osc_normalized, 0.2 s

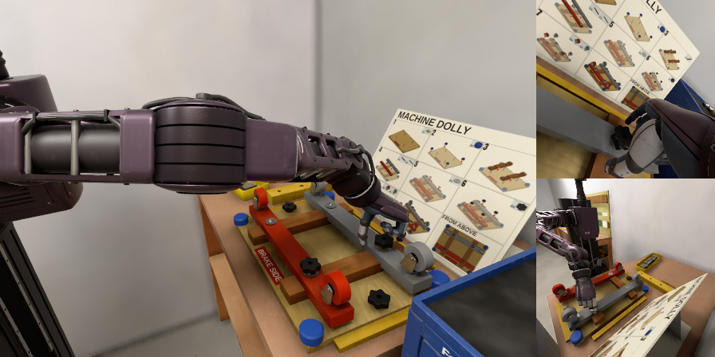R 648 -248 73, 0 0 -100, 97 -24 0, 40, tips 12 4 104, 13 75 105, 5 36 62, -8 34 56, -17 32 50. Base. Camera 288 -640 435, 30 86 -41, 93 -36 -7

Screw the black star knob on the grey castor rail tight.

[0.018, -0.001, 0.005, -0.001, 0.001, 0.217, 0.03, 0.000, 0.000, 0.000, 0.000, 0.000, 0.000, 0.000, 0.000, 0.000, 0.000, 0.000, 0.000, 0.000, 0.000, 0.000, 0.000, 0.000, 0.000]
